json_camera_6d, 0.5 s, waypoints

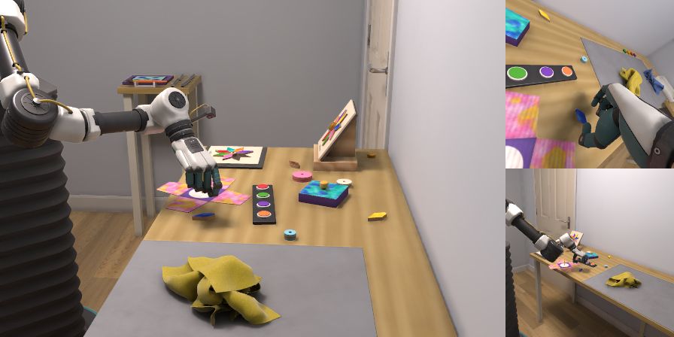R -114 63 1374, 1 94 33, 64 25 -73, 22, tips 17 21 106, 17 73 107, 6 43 74, -10 40 66, -21 39 60. Base. Camera 568, -1 -94 -33
{"arm": {"position": [-0.114, 0.063, 1.374], "rotation": [0.768, -0.217, 0.602, 0.640, 0.252, -0.726], "gripper": 0.022, "thumb": [0.017, 0.021, 0.106], "index": [0.017, 0.073, 0.107], "middle": [0.006, 0.043, 0.074], "ring": [-0.010, 0.040, 0.066], "little": [-0.021, 0.039, 0.060]}, "base": [0.000, 0.000, 0.000]}

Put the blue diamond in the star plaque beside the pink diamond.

{"arm": {"position": [-0.118, 0.083, 1.367], "rotation": [0.788, -0.207, 0.579, 0.615, 0.258, -0.745], "gripper": 0.023, "thumb": [0.017, 0.021, 0.106], "index": [0.017, 0.073, 0.107], "middle": [0.006, 0.044, 0.074], "ring": [-0.010, 0.040, 0.066], "little": [-0.021, 0.040, 0.059]}, "base": [0.000, 0.000, 0.000]}
